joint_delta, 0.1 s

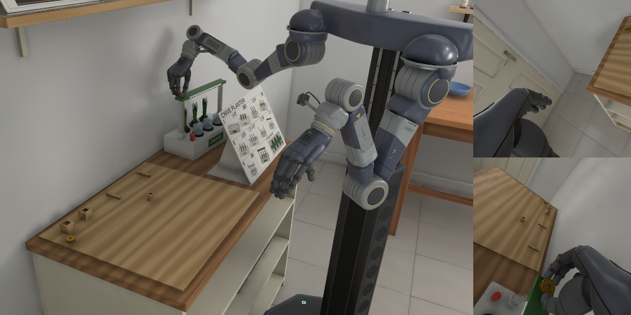R joints 89 64 -20 43 57 -105 -86, 256 -695 274, 0 0 -100, 94 35 0, 19, tips 14 31 123, 24 66 125, 6 63 124, -10 40 65, -21 39 58. L joints -13 26 1 126 -8 -115 5, 429 146 325, 0 0 -100, -100 0 0, 96, tips 15 12 123, 21 -106 124, 4 -106 125, -13 -107 122, -28 -104 102. Torso joints 776. Base. Camera 1089 778 835, -54 -71 -45, -81 59 5

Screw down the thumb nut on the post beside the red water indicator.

R528411510668455570724484t504526490i498485495m499487495r500500497l501500498 L500498501500501503500500 T501 B500500500
